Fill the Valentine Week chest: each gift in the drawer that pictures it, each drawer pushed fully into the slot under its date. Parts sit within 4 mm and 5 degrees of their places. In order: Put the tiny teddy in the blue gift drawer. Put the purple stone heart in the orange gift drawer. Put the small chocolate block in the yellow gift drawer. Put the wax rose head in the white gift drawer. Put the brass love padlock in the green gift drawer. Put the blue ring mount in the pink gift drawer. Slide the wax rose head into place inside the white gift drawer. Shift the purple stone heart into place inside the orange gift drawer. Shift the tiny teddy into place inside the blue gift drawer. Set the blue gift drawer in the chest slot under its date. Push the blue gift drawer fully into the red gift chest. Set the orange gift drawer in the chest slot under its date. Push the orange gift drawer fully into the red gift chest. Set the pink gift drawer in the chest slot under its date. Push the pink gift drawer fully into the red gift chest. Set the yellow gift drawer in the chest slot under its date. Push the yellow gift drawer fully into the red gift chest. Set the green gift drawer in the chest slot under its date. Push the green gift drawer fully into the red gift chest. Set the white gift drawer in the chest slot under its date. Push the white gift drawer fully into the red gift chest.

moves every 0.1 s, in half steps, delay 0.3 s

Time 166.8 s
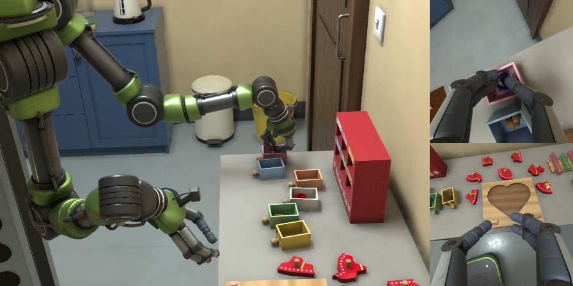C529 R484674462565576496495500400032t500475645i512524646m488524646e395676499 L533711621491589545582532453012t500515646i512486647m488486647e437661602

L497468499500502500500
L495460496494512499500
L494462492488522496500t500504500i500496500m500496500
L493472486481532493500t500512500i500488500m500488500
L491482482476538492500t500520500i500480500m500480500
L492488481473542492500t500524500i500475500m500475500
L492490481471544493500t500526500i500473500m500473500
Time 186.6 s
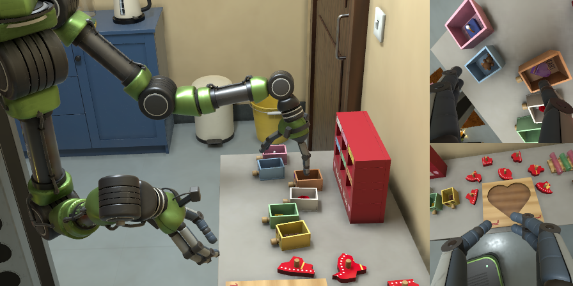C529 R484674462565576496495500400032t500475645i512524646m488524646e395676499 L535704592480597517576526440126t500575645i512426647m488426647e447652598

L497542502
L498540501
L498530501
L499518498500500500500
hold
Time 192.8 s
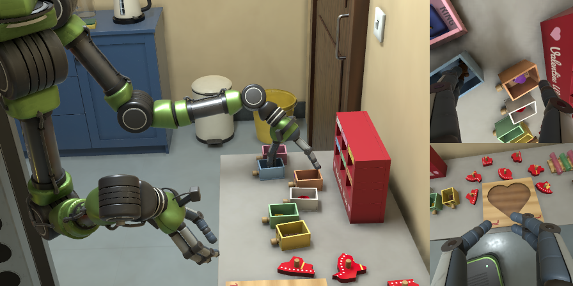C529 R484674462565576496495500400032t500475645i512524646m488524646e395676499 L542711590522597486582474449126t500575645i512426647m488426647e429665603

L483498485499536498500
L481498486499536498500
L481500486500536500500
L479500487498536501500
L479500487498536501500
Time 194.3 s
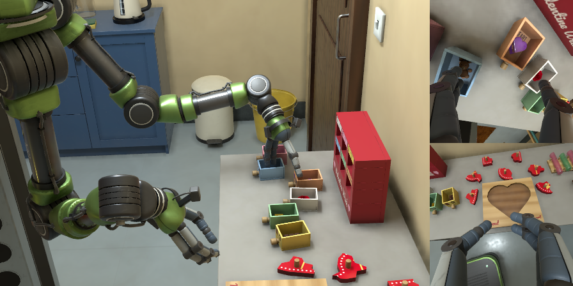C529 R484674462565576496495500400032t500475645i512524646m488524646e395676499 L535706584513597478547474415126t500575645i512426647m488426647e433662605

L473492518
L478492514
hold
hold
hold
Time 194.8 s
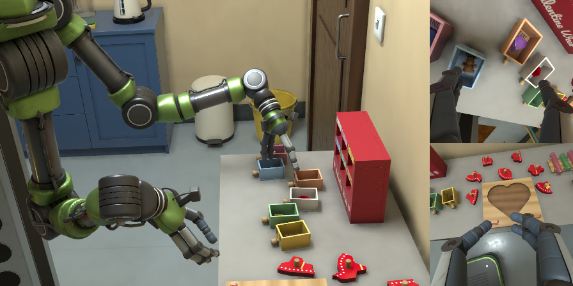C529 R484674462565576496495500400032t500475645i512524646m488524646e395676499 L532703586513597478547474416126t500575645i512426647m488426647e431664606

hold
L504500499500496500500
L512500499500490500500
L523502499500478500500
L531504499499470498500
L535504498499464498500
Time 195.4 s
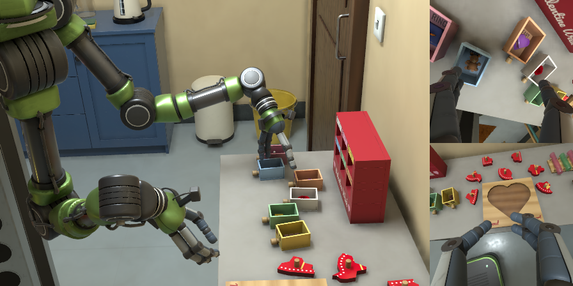C529 R484674462565576496495500400032t500475645i512524646m488524646e395676499 L531702587513597478548474416126t500575645i512426647m488426647e430664606

L537504497499464498500
L529502497500470500500
L522504497500478500500
L512514499
L504526499
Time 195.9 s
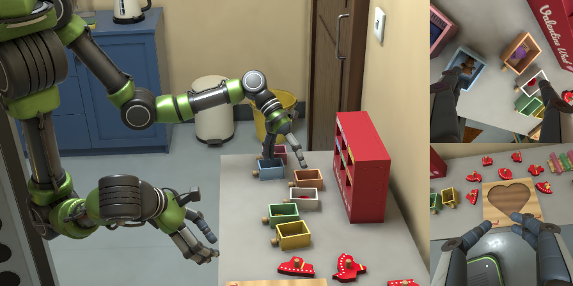C529 R484674462565576496495500400032t500475645i512524646m488524646e395676499 L537703587517597480562474426126t500575645i512426647m488426647e431664605

L500534500
L498534501
L498528501
L497522499
L493512497500508500500
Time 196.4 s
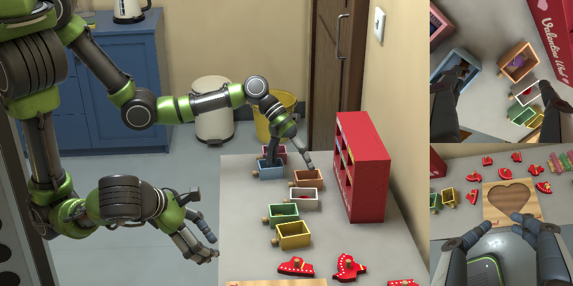C529 R484674462565576496495500400032t500475645i512524646m488524646e395676499 L540707586518597481568474432126t500575645i512426647m488426647e431664604

L489506495500516500500
L487500494500522500500
L484500494500526500500
L482500495499526498500
L481500493499528498500
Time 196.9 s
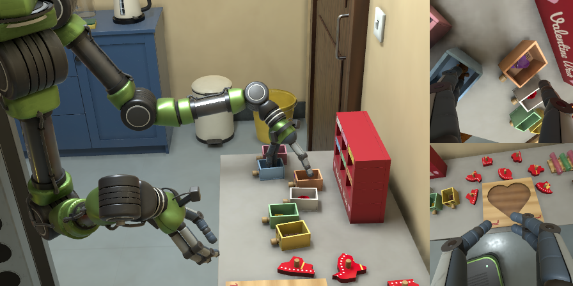C529 R484674462565576496495500400032t500475645i512524646m488524646e395676499 L539711586517597481565474429126t500575645i512426647m488426647e432664604

L481500493499528498500
L482498495500528500500m500499500
L486492497
L492486498
L494474499
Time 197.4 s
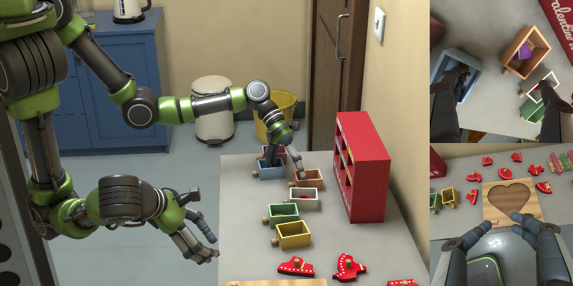C529 R484674462565576496495500400032t500475645i512524646m488524646e395676499 L536711585514597478552474418126t500575645i512426647m488426647e433663605

L497464499m500501500
L497460499
L497464502
L492472506
L483482511
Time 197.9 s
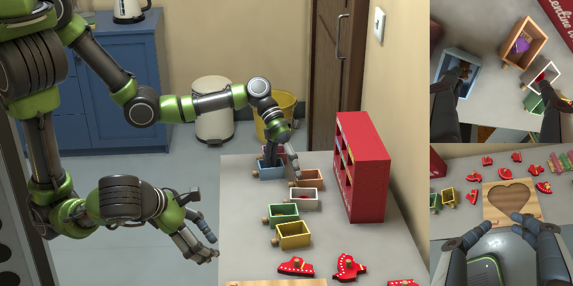C529 R484674462565576496495500400032t500475645i512524646m488524646e395676499 L535707584513597477546474415126t500575645i512426647m488426647e433663605

L478488517
L474492519
L481492515
hold
hold
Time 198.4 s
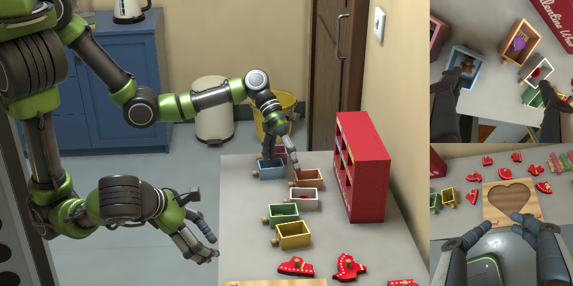C529 R484674462564576496495500400032t500475645i512524646m488524646e395676499 L533703586512597477546474415126t500575645i512426647m488426647e432663606

L496498501
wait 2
L496500498500506500500
L497500495500510500500
L499502491500518500500
L500502486500524500500
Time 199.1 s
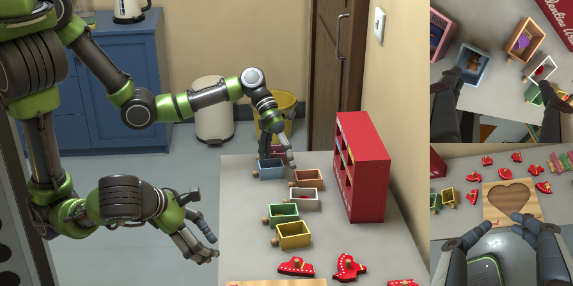C529 R484674462565576496495500400032t500475645i512524646m488524646e395676499 L531702587512597477546474415126t500575645i512426647m488426647e430664606

L499502481500532500500
L498502479499538498500
L497502478499538498500
L497502481500534500500
L497502485500526500500
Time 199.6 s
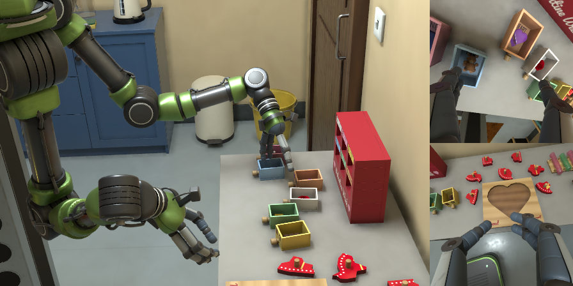C529 R484674462565576496495500400032t500475645i512524646m488524646e395676499 L531703585509597476534474410126t500575645i512426647m488426647e435662606

L498502489500518500500
L497512495
L497524499
L498530501
L498532501
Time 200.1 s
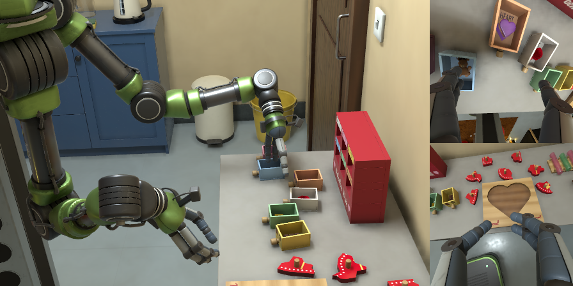C529 R484674462565576496495500400032t500475645i512524646m488524646e395676499 L530704582505597474516474405126t500575645i512426647m488426647e439659606

L498526501
L498520501
L494512502500502500500
L489506502500506500500
L486502504500508500500
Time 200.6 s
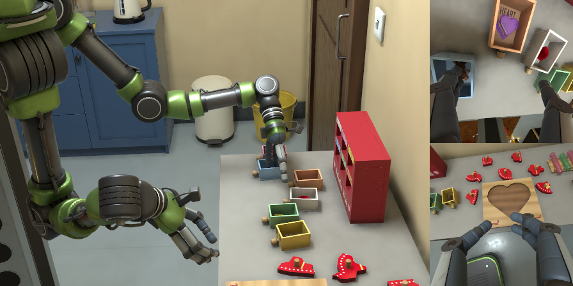C529 R484674462565576496495500400032t500475645i512524646m488524646e395676499 L530709582504597474515474405126t500575645i512426647m488426647e439659606

L484500506500510500500
L488496503
L492488503m500499500
L496476501
L496466501
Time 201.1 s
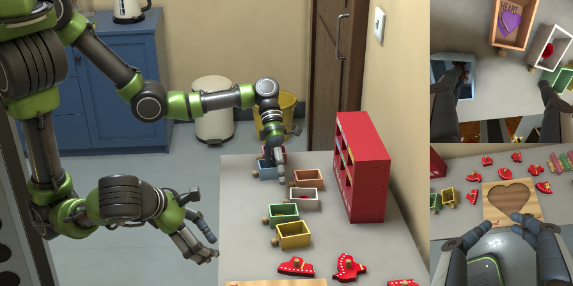C529 R484674462565576496495500400032t500475645i512524646m488524646e395676499 L529710582503597475511474404126t500575645i512426647m488426647e439659606

L496462501
L497464502m500501500
L494474509
L491482516
L486488522
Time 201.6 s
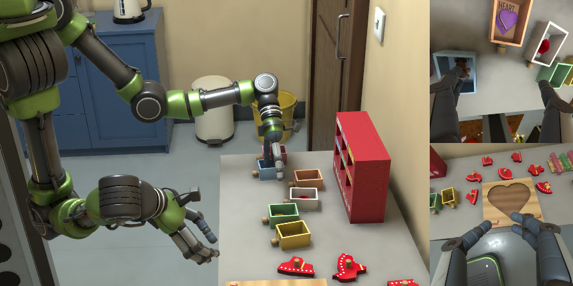C529 R484674462565576496495500400032t500475645i512524646m488524646e395676499 L528706582503597474510474404126t500575645i512426647m488425646e439659606

L483490525
hold
L492496513
hold
L497498502
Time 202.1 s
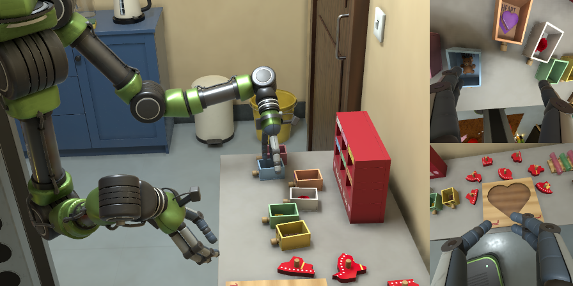C529 R484674462565576496495500400032t500475645i512524646m488524646e395676499 L526703586503597474510474404126t500575645i512426647m488426647e437660607

hold
hold
L494496502502500496500
L491494504503500491500
L484496508507498481500
L476498514511496473500t500495500i500504500m500504500
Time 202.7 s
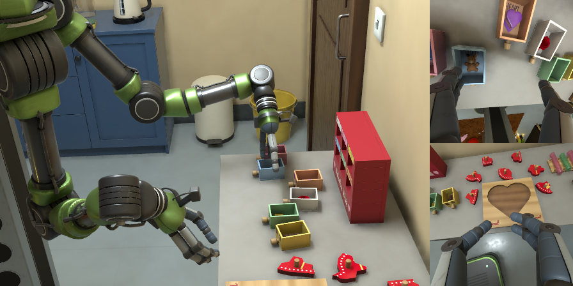C529 R484674462565576496495500400032t500475645i512524646m488524646e395676499 L525702587503597474510474404126t500575645i512426647m488426647e437660608

L467502519516496466500t500487500i500512500m500512500
L463504520518496459500t500487500i500511500m500512500
L459506522521496455500t500488500i500510500m500511500
L459506522519494453500t500488500i500510500m500511500
L459506522521494452500t500488500i500511500m500511500
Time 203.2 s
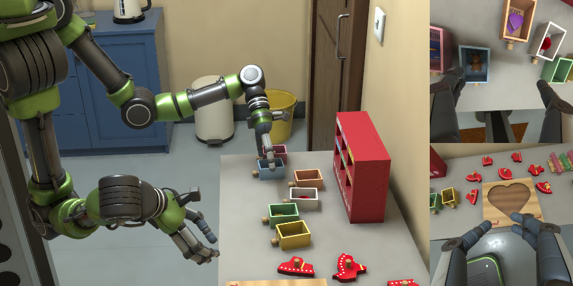C529 R484674462564576496495500400032t500475645i512524646m488524646e395676499 L522702589517597480508479403114t500566646i512435647m488435647e425667606

L461506524521494452500t500488500i500510500m500511500
L459508522521494452500t500488500i500510500m500511500
L459510522521496455500t500495500i500511500m500510500
L461512521520496458500t500495500m500505500
L467516519516496463500t500498500i500504500m500504500
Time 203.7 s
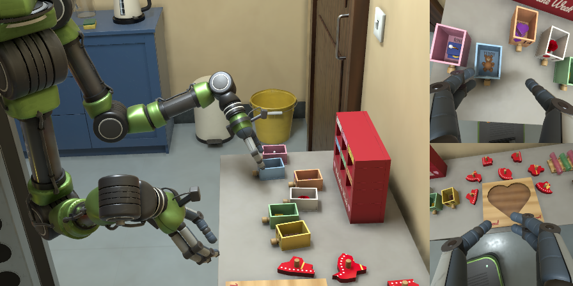C529 R484674462565576496495500400032t500475645i512524646m488524646e395676499 L516704594547588494506490401080t500547646i512450647m488452647e403674604

L476522514511496473500t500497500i500500499m500502500
L486526507506498484500t500494499i500503499m500505499
L493520504t500499500i500502500m500501500
L497512502t500501500i500501500
hold
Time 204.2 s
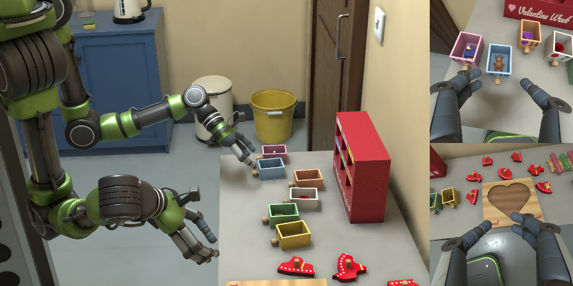C529 R484674462565576496495500400032t500475645i512524646m488524646e395676499 L510706597567574504508499400065t500541645i512458647m488460647e386676602

Lm500499500
Lt500501500
hold
L500502500
L506514501
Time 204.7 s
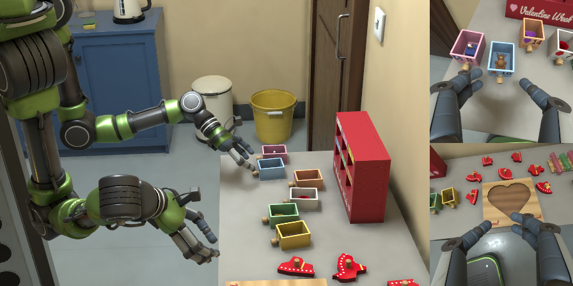C529 R484674462565576496495500400032t500475645i512524646m488524646e395676499 L510709598568573505508500400064t500541645i512460646m488460647e385676601

L514526500
L530536502
L543538503
L545528503
L538516503t500496500i500504500m500504500
L524506503t500495500i500505500m500505500
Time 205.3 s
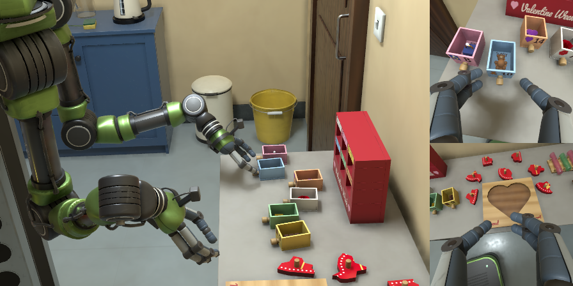C529 R484674462565576496495500400032t500475645i512524646m488524646e395676499 L513713598568573505508500400064t500541645i512460646m488460647e389676602

L511502505t500495500i500505500m500505500
Lt500495500i500505500m500505500
Lt500495500i500505500m500505500
Lt500491498i500507499m500507499
Lt500481495i500514497m500514497
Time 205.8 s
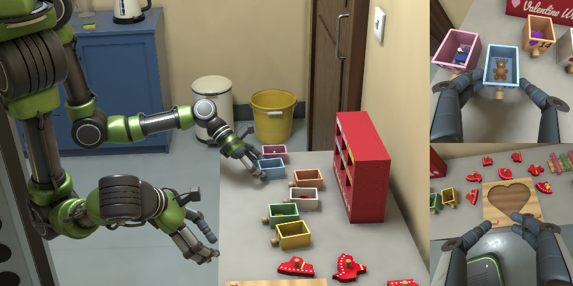C529 R484674462565576496495500400032t500475645i512524646m488524646e395676499 L519716599568573505508500400055t500536645i512464647m488464647e394676602

Lt500473491i500521495m500521495
Lt500474492
L498496501t500474492i500523494m500523494
L498490501t500475493i500522495
L498478501m500522495
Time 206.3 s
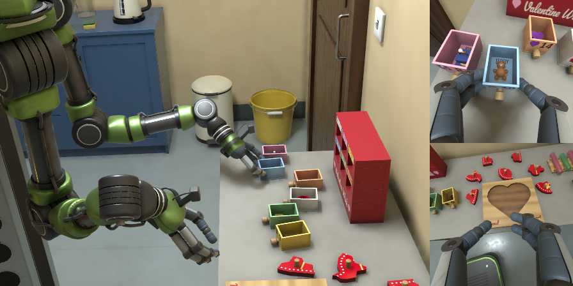C529 R484674462565576496495500400032t500475645i512524646m488524646e395676499 L519716599568573505508500400050t500533644i512466646m488466647e394676602

L500460500
L503440498
L525428491502502499500t500476493i500521495m500521495
L551424483502506499500
L584438475500510500500t500477494
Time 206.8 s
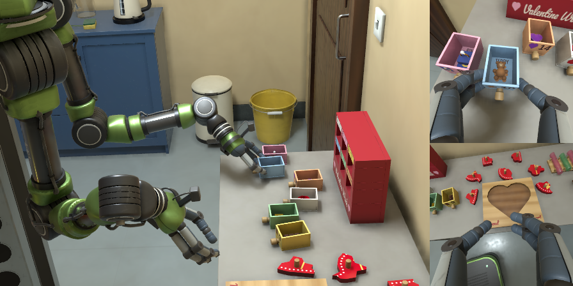C529 R484674462565576496495500400032t500475645i512524646m488524646e395676499 L519712599568573505508500400050t500533644i512466646m488466647e394676603

L609456469500512500500
L621472465500512500500
L621480465500512500500
L609484473
L593488481499506498500
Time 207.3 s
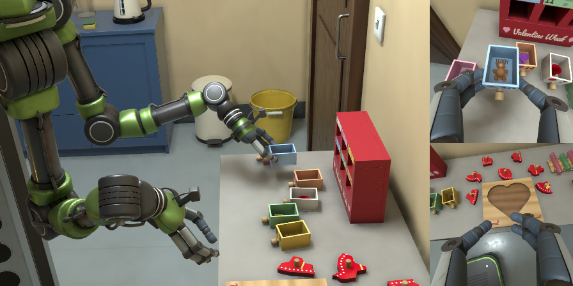C529 R484674462565576496495500400032t500475645i512524646m488524646e395676499 L530701596569573503504500400050t500533644i512466646m488466647e406674603

L570492490
L547496495
L528498498
hold
hold
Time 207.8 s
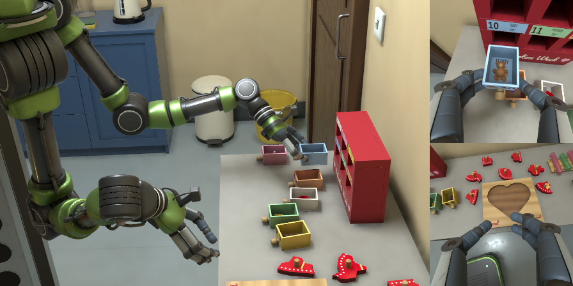C529 R484674462565576496495500400032t500475645i512524646m488524646e395676499 L551699590569573499498500400050t500533644i512466646m488466647e428666604

hold
hold
L507498500
L514498500502500499500
L521498498
L523498499
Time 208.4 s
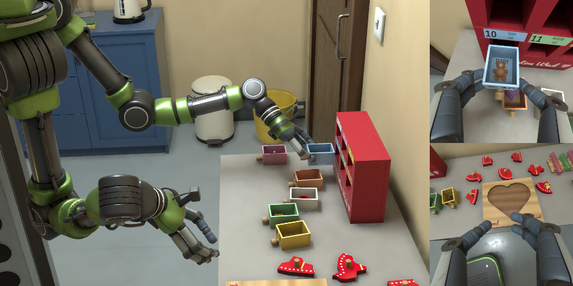C529 R484674462565576496495500400032t500475645i512524646m488524646e395676499 L554699590569572498498500400050t500533644i512466646m488466647e430665604

L531498499
L538498499
L543498500
L546496501
L539498501
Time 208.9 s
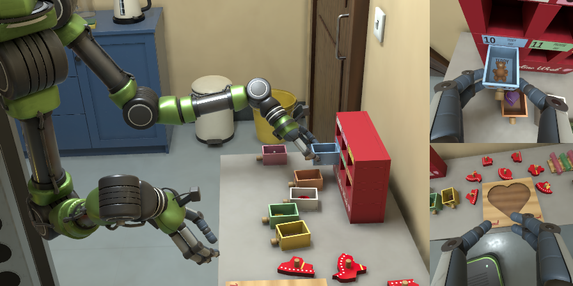C529 R484674462565576496495500400032t500475645i512524646m488524646e395676499 L559699590569572499498500400050t500533644i512466646m488466647e435662604

L529498500
L516498499
hold
hold
hold
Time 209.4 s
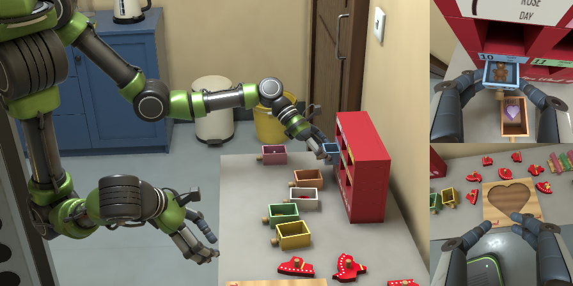C529 R484674462564576496495500400032t500475645i512524646m488524646e395676499 L567699590569572499498500400050t500533644i512466646m488466647e442657604

L498498501
hold
Lt500482496i500516497m500516497
Lt500494499i500506499m500506499
Lt500501500i500499500m500499500
Lt500502500i500498500m500498500
Lt500502500i500497500m500497500
Lt500503500i500496500m500496500
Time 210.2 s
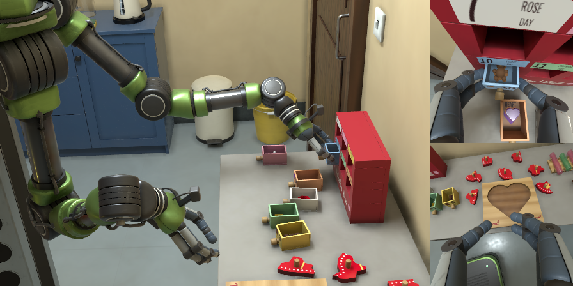C529 R484674462565576496495500400032t500475645i512524646m488524646e395676499 L568699590569572499498500400052t500534645i512466647m488466647e443656604

Li500497500m500497500
Lt500503500
L496498501
L486498500t500502501
L471498500
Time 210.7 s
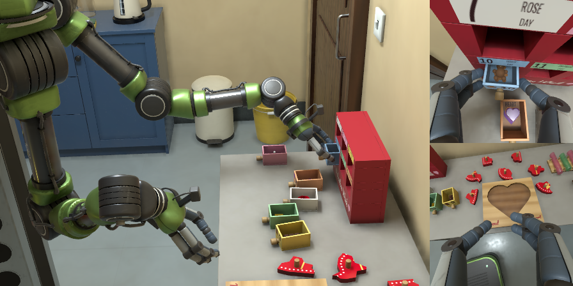C529 R484674462565576496495500400032t500475645i512524646m488524646e395676499 L567699590569572499498500400061t500539645i512461647m488461647e443656604

L455498501
L445498500t500496500i500504500m500504500
L453502495499500503500t500488500i500512500m500512500
L470504487499500506500t500488500i500512500m500512500
L488504486t500496500i500503500m500503500
L501504490501500504500t500488497i500509498m500510498
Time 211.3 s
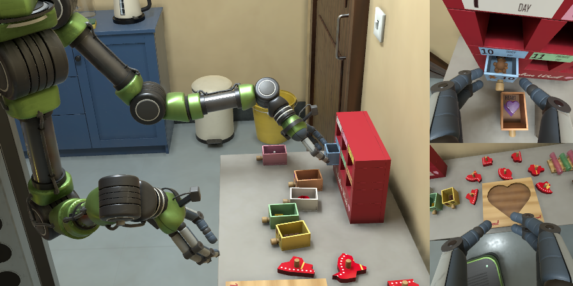C529 R484674462565576496495500400032t500475645i512524646m488524646e395676499 L561699590569572499498500400058t500538646i512463647m488463647e436661604

L508500494t500496499i500503499m500503499
L515498497t500488497i500510498m500510498
L523498499t500503501i500499501m500499501
L529498500i500498501
L534498501t500506502
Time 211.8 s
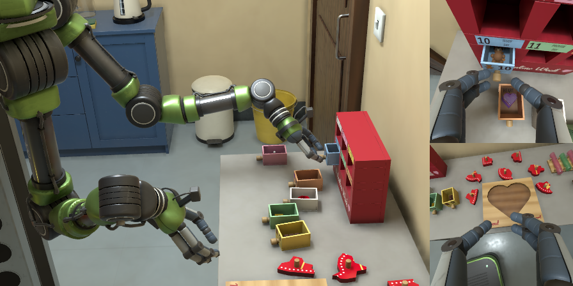C529 R484674462564576496495500400032t500475645i512524646m488524646e395676499 L560700588567574499498500400032t500524644i512475646m488475646e436661603

L533498499
L529496500
L523498499
L517498501
L513498501
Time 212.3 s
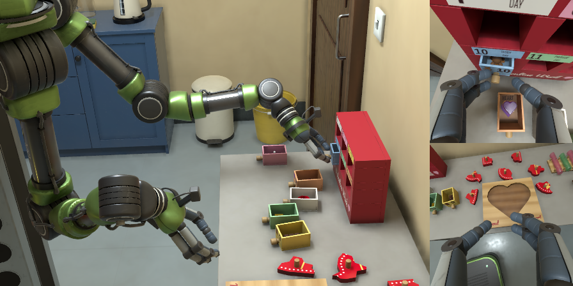C529 R484674462565576496495500400032t500475645i512524646m488524646e395676499 L565700588567574499498501400035t500527645i512474646m488475647e441657603

hold
hold
hold
hold
L484498501i500499501
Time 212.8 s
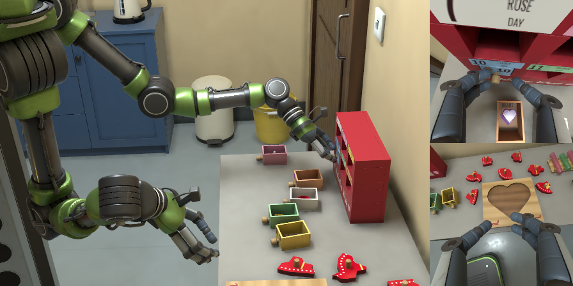C529 R484674462565576496495500400032t500475645i512524646m488524646e395676499 L569700588567574499498500400036t500527646i512474646m488474647e445654603

L465498502t500504500i500495501m500496500
L431504498499500498500t500513500i500486501m500487500
L401506492499498498500t500514500i500485500m500485500
L375514482499496496500i500490500
L363520471500494493500t500505500
L366528469500492493500
